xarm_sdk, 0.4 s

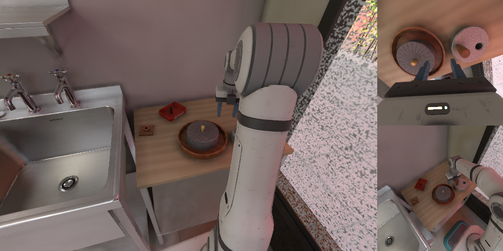R 512 -215 953, 0 1 -100, -38 -92 0, 53. Base. Camera 3 124 1409, 71 -24 -66, -31 -95 0
arm.set_servo_cartesian([511.7, -214.9, 953.5, -179.7, 0.3, -22.5])
arm.set_gripper_position(406)
base.move(0.0, 0.0, 0.0)

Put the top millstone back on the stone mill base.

arm.set_servo_cartesian([498.7, -280.8, 958.1, -179.9, 0.3, -27.1])
